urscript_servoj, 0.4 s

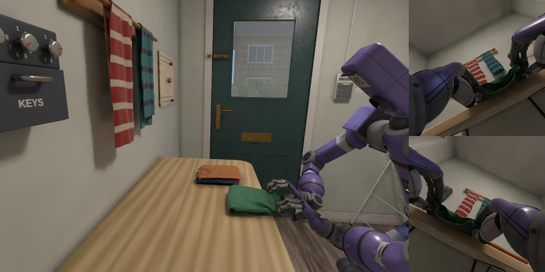R joints 66 41 -88 106 -86 -75 121, 519 -72 14, 96 20 -21, 20 3 98, 5, tips 16 41 121, 21 61 124, 4 63 123, -12 62 122. L joints 79 38 -104 106 -79 -86 120, 518 56 15, 96 -19 -21, -21 2 -98, 5, tips 17 -42 120, 21 -61 124, 4 -63 123, -12 -62 122. Torso joints 336. Base. Camera 760 788 449, 5 -98 -21, -100 -6 2
servoj([1.1559, 0.7229, -1.5297, 1.8558, -1.5085, -1.3068, 2.1089]) # right
rq_move(240) # right
set_thumb([0.016, 0.041, 0.121]) # right
set_index([0.021, 0.061, 0.124]) # right
set_middle([0.004, 0.063, 0.123]) # right
set_ring([-0.012, 0.062, 0.122]) # right
servoj([1.3707, 0.6546, -1.8082, 1.8482, -1.3721, -1.5089, 2.0882]) # left
rq_move(242) # left
set_thumb([0.017, -0.042, 0.120]) # left
set_index([0.021, -0.061, 0.124]) # left
set_middle([0.004, -0.063, 0.123]) # left
set_ring([-0.012, -0.062, 0.122]) # left
set_torso([0.336])
set_base([0.000, 0.000, 0.0000])

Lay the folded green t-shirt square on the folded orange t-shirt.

rq_move(232) # right
set_thumb([0.015, 0.036, 0.123]) # right
set_index([0.021, 0.059, 0.125]) # right
set_middle([0.004, 0.063, 0.125]) # right
set_ring([-0.012, 0.058, 0.122]) # right
rq_move(224) # left
set_thumb([0.016, -0.035, 0.124]) # left
set_index([0.021, -0.060, 0.125]) # left
set_middle([0.004, -0.064, 0.125]) # left
set_ring([-0.012, -0.059, 0.122]) # left
set_base([0.000, 0.000, -0.0001])
